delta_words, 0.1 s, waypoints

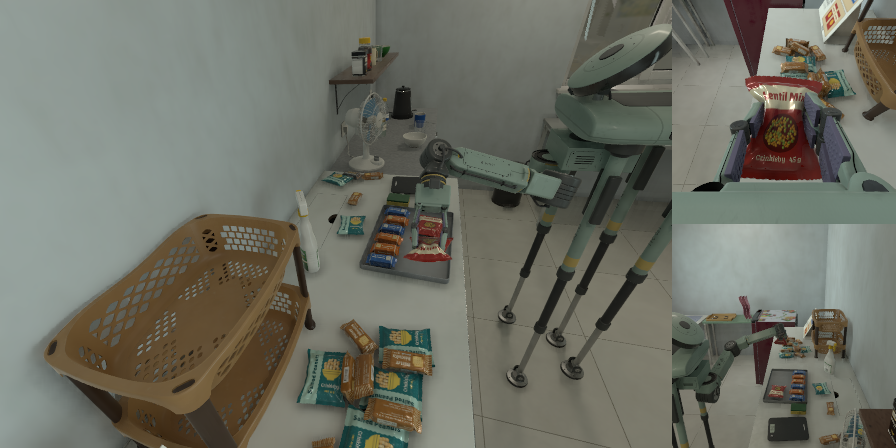R 193 480 598, -21 58 -78, -97 0 26, 50. Base. Camera 1627, -4 56 83, 100 7 0

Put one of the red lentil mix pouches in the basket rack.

R up 1 away 1 tipaway 0 close 1 B500559500
